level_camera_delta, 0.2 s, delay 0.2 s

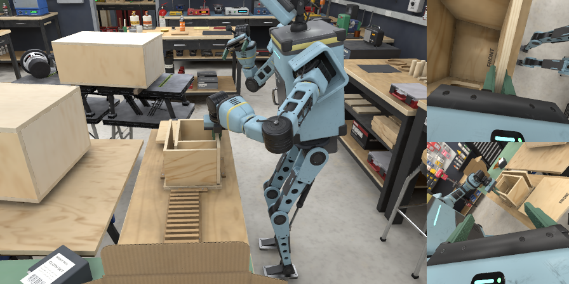R 104 390 1708, -28 38 -88, -78 45 44, 110. L 14 652 1268, -2 93 36, 100 0 4, 12. Base. Camera 1606, 0 47 88, 100 0 0

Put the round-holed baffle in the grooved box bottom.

R500500500 L500502500498500500488 B500500500
